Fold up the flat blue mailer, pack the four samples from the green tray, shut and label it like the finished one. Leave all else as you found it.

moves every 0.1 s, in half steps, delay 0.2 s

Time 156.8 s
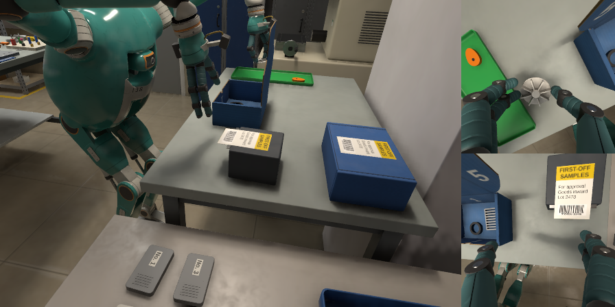C533 R490560413529595512485517403126t500425646i512574647m488574647e400509393 L526567524519598490433506426050t500529647i512460647m488464648e494501602

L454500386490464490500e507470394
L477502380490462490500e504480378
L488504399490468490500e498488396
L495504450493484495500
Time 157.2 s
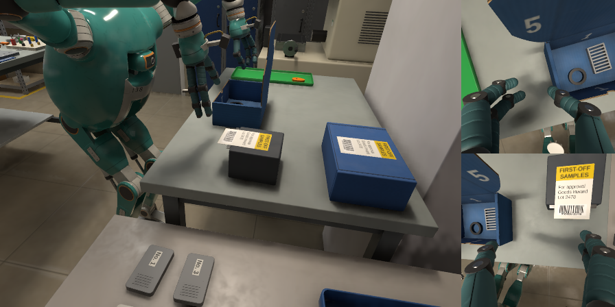C533 R490560413529595512485517403126t500425646i512574647m488574647e400509393 L516567500530595490456505410040t500524646i512460647m488472647e496495579

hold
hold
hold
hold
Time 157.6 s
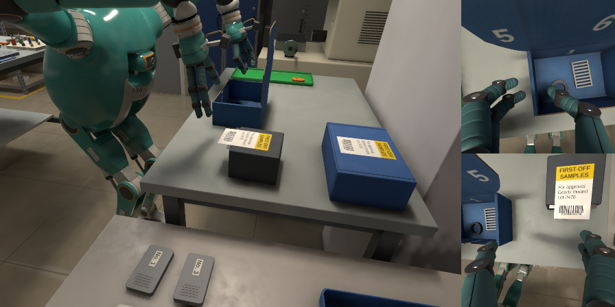C533 R490560413529595512485517403126t500425646i512574647m488574647e400509393 L515567494532594490463503407040t500523646i512460647m488472647e495495572

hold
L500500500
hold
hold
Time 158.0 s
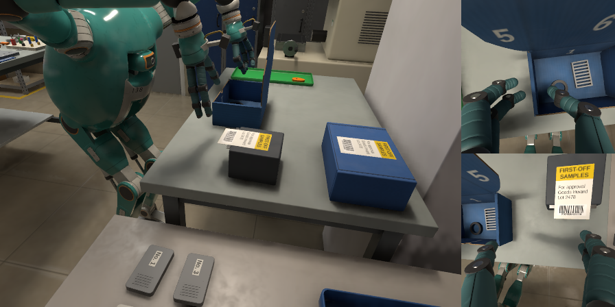C533 R490560413529595512485517403126t500425646i512574647m488574647e400509393 L515567493532594490463503407040t500523646i512460647m488472647e495495572

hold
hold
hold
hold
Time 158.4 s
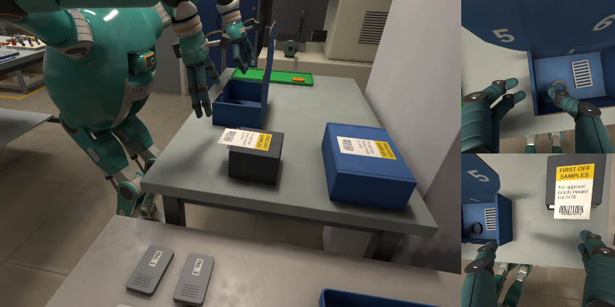C533 R490560413529595512485517403126t500425646i512574647m488574647e400509393 L515567493532594490463503407040t500523646i512460647m488472647e495495572

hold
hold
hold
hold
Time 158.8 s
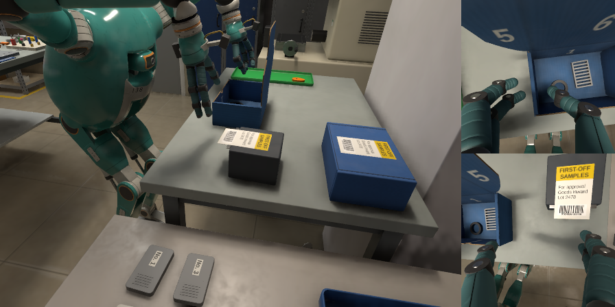C533 R490560413529595512485517403126t500425646i512574647m488574647e400509393 L515567493532594490463503407040t500523646i512460647m488472647e495495572

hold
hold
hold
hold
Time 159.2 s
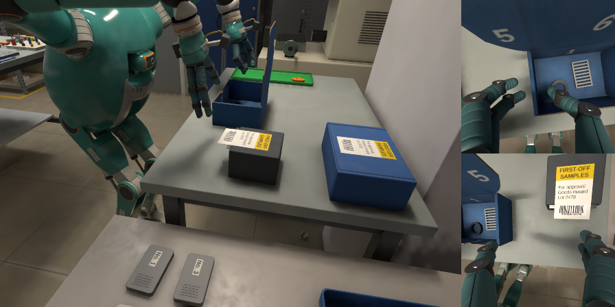C533 R490560413529595512485517403126t500425646i512574647m488574647e400509393 L515567493532594490463503407040t500523646i512460647m488472647e495495572

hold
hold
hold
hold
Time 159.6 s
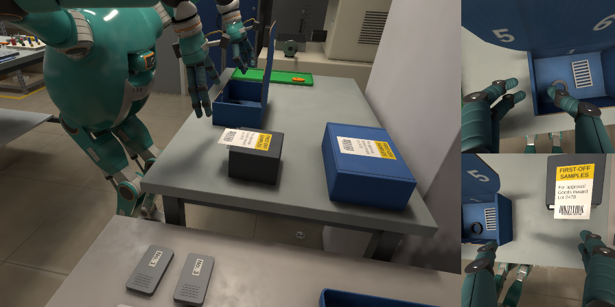C533 R490560413529595512485517403126t500425646i512574647m488574647e400509393 L515567493532594490463503407040t500523646i512460647m488472647e495495572

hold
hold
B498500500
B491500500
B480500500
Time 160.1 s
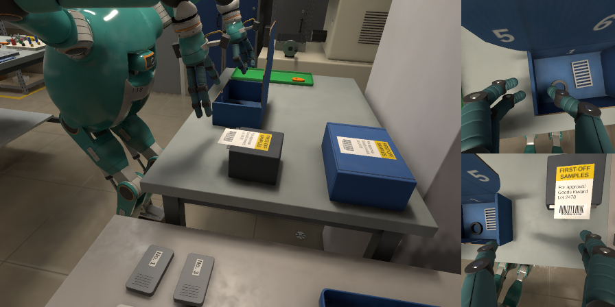C533 R490560413529595512485517403126t500425646i512574647m488574647e400509393 L515567493532594490463503407040t500523646i512460647m488472647e495495572

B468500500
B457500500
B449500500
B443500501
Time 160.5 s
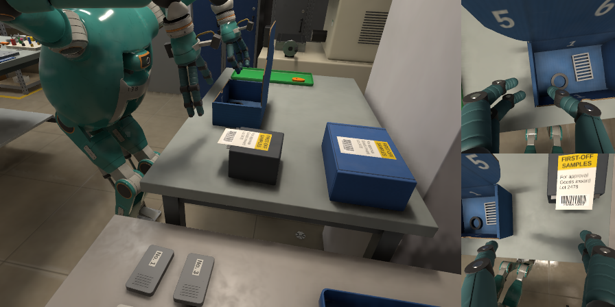C533 R481561417529595512485517403126t500425646i512574647m488574647e388509398 L506568497532594490463503407040t500523646i512460647m488472647e483495577

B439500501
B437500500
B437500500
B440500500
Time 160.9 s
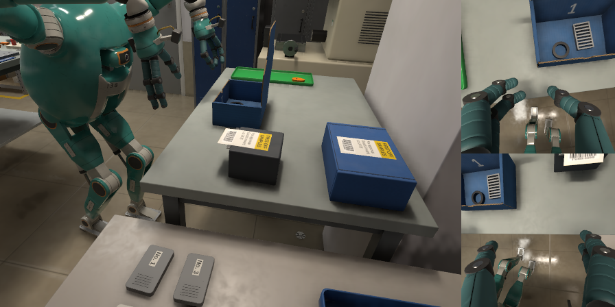C533 R457560426529595512485517403126t500425646i512574647m488574647e363509407 L481567507532594490463503407040t500523646i512460647m488472647e458495587

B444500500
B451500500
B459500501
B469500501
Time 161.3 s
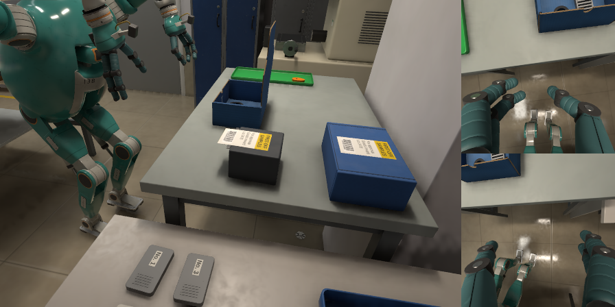C533 R432560436529595512485517403126t500425646i512574647m488574647e339509416 L456567516532594490463503407040t500523646i512460647m488472647e434495596

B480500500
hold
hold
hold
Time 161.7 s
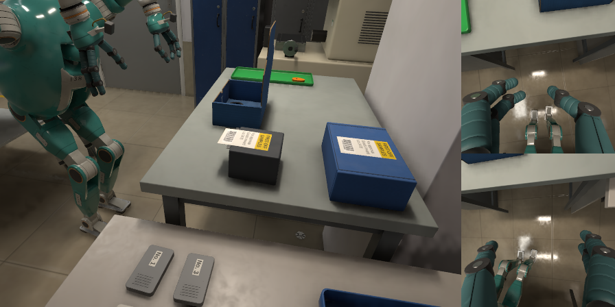C533 R420560441529595512485517403126t500425646i512574647m488574647e330509420 L445567521533594490463503407040t500523646i512460647m488472647e425495599

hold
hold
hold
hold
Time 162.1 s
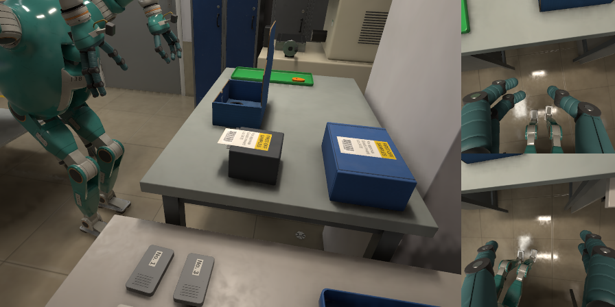C533 R421560440529595512485517403126t500425646i512574647m488574647e331509419 L446567520532594490463503407040t500523646i512460647m488472647e426495599

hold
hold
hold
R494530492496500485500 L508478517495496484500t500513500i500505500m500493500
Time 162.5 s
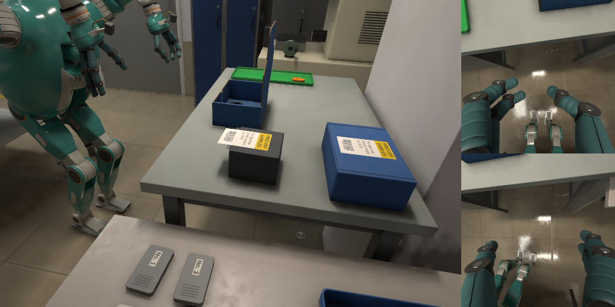C533 R421560440529595512485517403126t500425646i512574647m488574647e331509419 L446567520532594490463503407040t500523646i512460647m488472647e426495599

R488564482492502471500 L516456536488492466500t500519500i500499500m500487500
R480588475489504460500 L520438551482490453500e486484565
R479598474486502454500 L524430555482488445500e497506569
R482590478489502458500 L525436550483488450500e497508557
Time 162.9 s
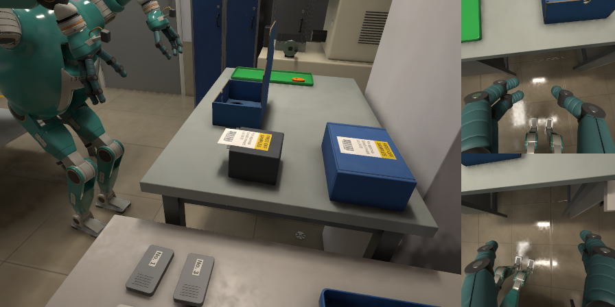C533 R420570437543590508486515402126t500425646i512574647m488574647e319515416 L449561525548586486467503406057t500537646i512462647m488464647e423491608

R485578481491502463500 L523446541486490457500e500512544
R487566484492502468500 L518452535487492462500e502514534
R489556486493500475500 L515462531490492469500
R494536492495500484500 L512472521492494478500
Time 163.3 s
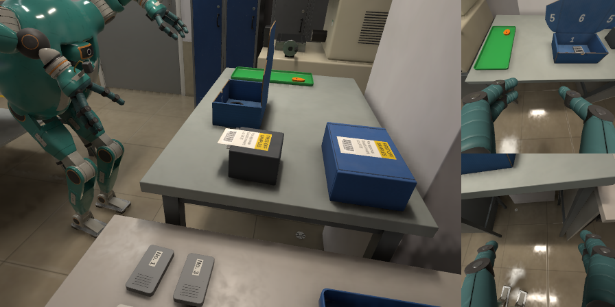C533 R417589432567574500488511401126t500425646i512574647m488574647e308521415 L454547536577561481475501403065t500542646i512460647m488460647e423494619

R497516497498500491500 L505490509
L501500502
hold
hold
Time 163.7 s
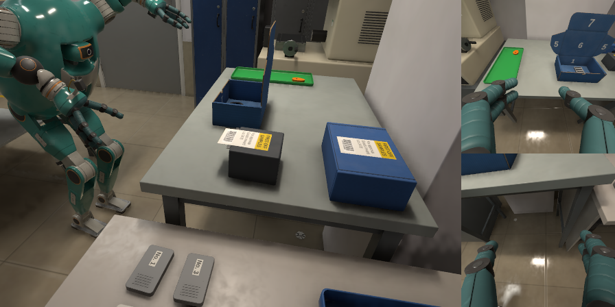C533 R415595431575566498489510401126t500425646i512574647m488574647e307522415 L456542540585550481479500402065t500542646i512460647m488460647e423494621

hold
hold
R500498500
hold
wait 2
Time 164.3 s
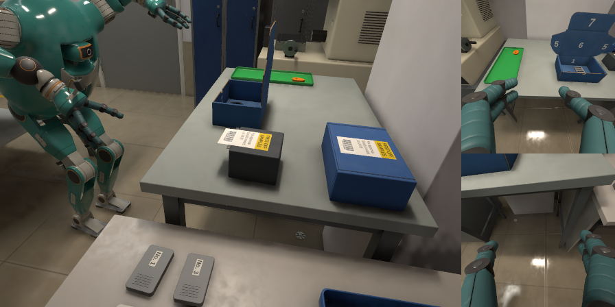C533 R416595431575566498489509401126t500425646i512574647m488574647e307522415 L456542539585550481479500402065t500542646i512460647m488460647e423494621

R500488513512498506500
R500476528524496511500
R499470534530494515500
R499470534533494515500
R500470538533494515500
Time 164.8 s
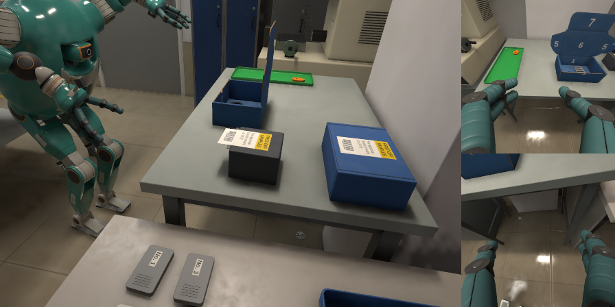C533 R415591435571570507490520403126t500425646i512574647m488574647e306521415 L456542539585550481479500402065t500542646i512460647m488460647e423494621

R498468542535494515500
R499462550544492519500
R498456555549490522500
R499452562553490524500
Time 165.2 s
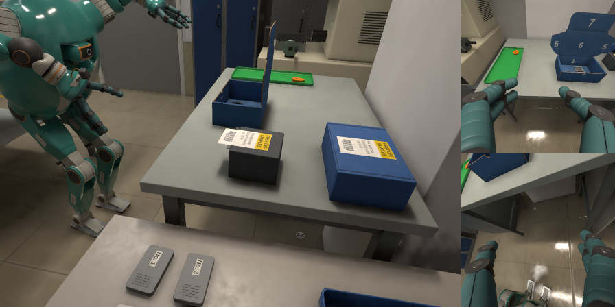C533 R415584444562573529491544411126t500425646i512574647m488574647e308520415 L456542539585550481479500402065t500542646i512460647m488460647e423494621

R499450565556490524500
R498448568559490525500
R498448568559490525500
R499452562554490523500
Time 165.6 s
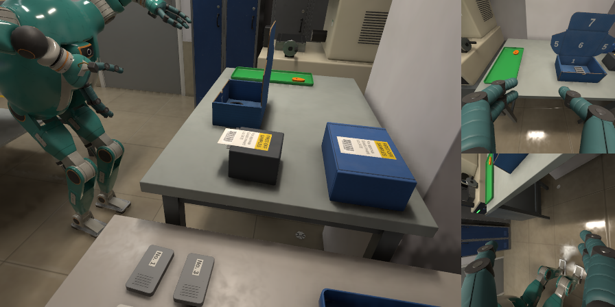C533 R414573458546564562486574434126t500425646i512574647m488574647e316520415 L456542539585550482479500402065t500542646i512460647m488460647e423494621

R500458554548490521500
R500468544538492515500e530500502
R499476534529496510500
R499486518516498507500
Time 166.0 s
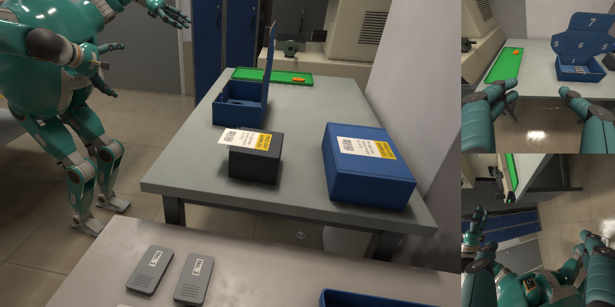C533 R413563472531542586476590465126t500425646i512574647m488574647e324521415 L456542539585550482479500402065t500542646i512460647m488460647e423494621

hold
hold
hold
hold
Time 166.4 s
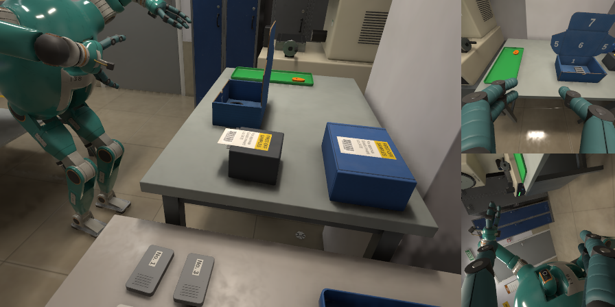C533 R413560476528534590473592474126t500425646i512574647m488574647e325521415 L456542539585550481479500402065t500542646i512460647m488460647e423494621

hold
R498502501
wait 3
R500502500 L500502500
R500508500e500514497 L500508500e508516501
R500516500e498528494 L500516500e517536502
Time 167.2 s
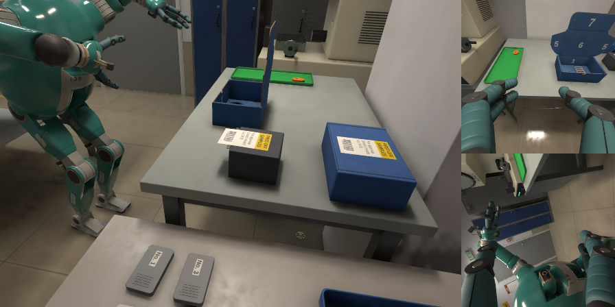C533 R413560476528534590473592474126t500425646i512574647m488574647e325521415 L456542539585550481479500402065t500542646i512460647m488460647e423494621

R500522500e498538494 L503524500e520548502
R500526500e498544494 L503528500501500502500e518552501
R500534500501500502500e498548494 L500534500e520558499
R500540500e501550494 L500540500e519562498
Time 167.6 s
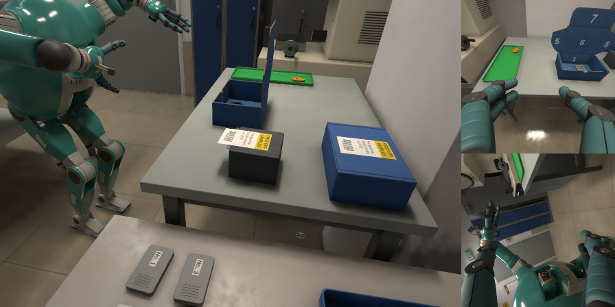C533 R413565476528534590472592474126t500425646i512574647m488574647e325529414 L457547539584551481478500402065t500542646i512460647m488460647e427504621

R500544500e499554496 L500544500e520566496
R500548500e501556494 L500548500e520568496
R500548500e501554494 L500548500e519564495
R500538500e499546496 L500540500e515554496
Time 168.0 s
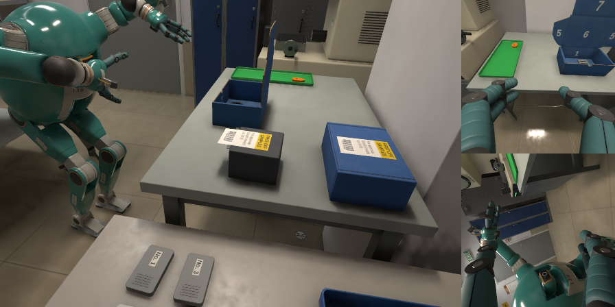C533 R413576476527534590472592474126t500425646i512574647m488574647e324540412 L457557539584551481478500402065t500542646i512460647m488460647e431518621

R500534500e500540497 L500536500e512548496
R500534500e500538497 L500534500e510546497
R500542500e500542497 L500540500e512552496
R500544500e500546497 L500544500e513556494
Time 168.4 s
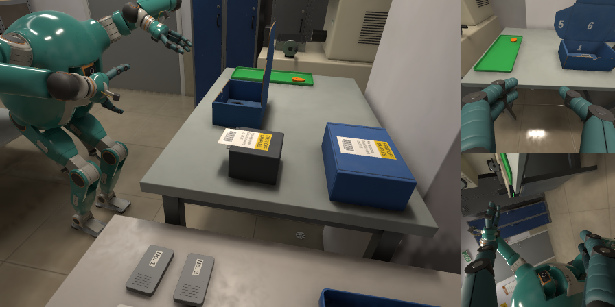C533 R413584476527534590472592474126t500425646i512574647m488574647e324550412 L457566539584551482478500402065t500542646i512460647m488460647e434530620

R502538499e500544497 L503540500e512552496
R502538499e502544496 L502538499e512552496
R500544500e502546496 L500542500e513554494
R501542502e502544496 L500542500e513552494
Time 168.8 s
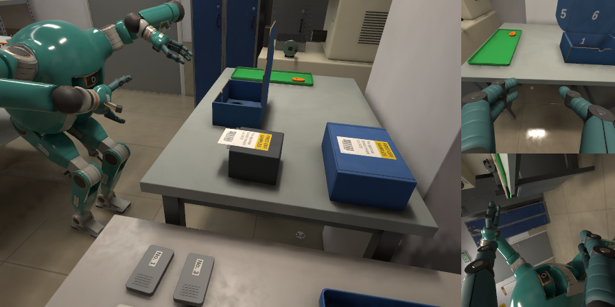C533 R413593476527534590472592474126t500425646i512574647m488574647e324560411 L457575539584551482478500402065t500542646i512460647m488460647e437542619

R500534500e500538497 L500536500e511546494
R500538500e500540497 L500540500e512550493
R500546500e502544496 L502544499e515556493
R500544500e502544496 L502544499e515554493
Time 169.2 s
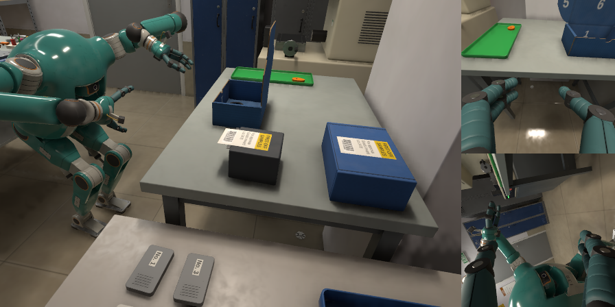C533 R413602476528534590472592474126t500425646i512574647m488574647e325569410 L457584539584551481478500402065t500542646i512460647m488460647e440553618

R500540500e502542496 L500542500e514552491
R500538500e502538496 L500538500e514552491
R502534499e500536497 L500536500e512548490
R502538499e500540497 L500538500e514548491
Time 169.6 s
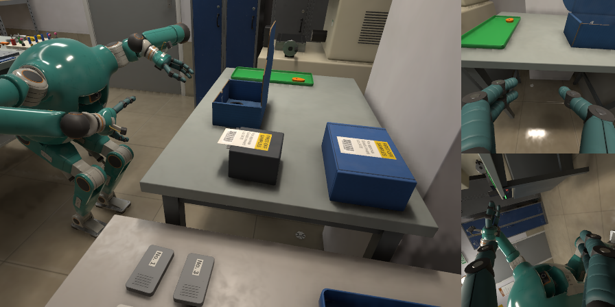C533 R413612476527534590472592474126t500425646i512574647m488574647e325579409 L457593539584551481478500402065t500542646i512460647m488460647e443565616

R500544500e502542496 L502542499e514556489
R500542500e500542497 L502542499e517556489
R500538500e500542497 L500540500e516554487
R500544500e502542496 L498544501e516556487
